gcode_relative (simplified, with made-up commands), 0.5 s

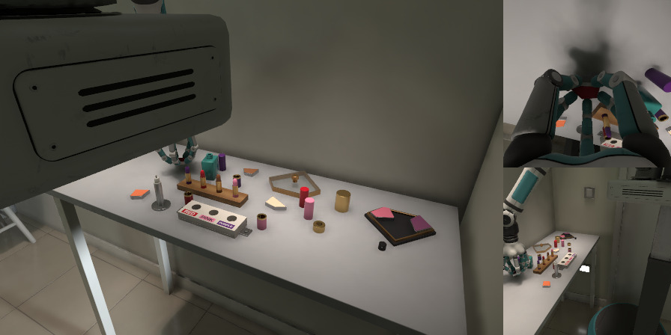R 506 445 48, 0 0 -100, -26 -96 0, 34, tips 0 -25 146, 23 -7 146, 15 21 146, -13 18 144, -24 -7 146. Base. Camera -13 -269 454, 68 57 -46, 63 -77 -1

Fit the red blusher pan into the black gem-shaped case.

G91 G1 X15.1 Y-96.8 Z50.6 A0.2 B0.3 C32.0 S18.6
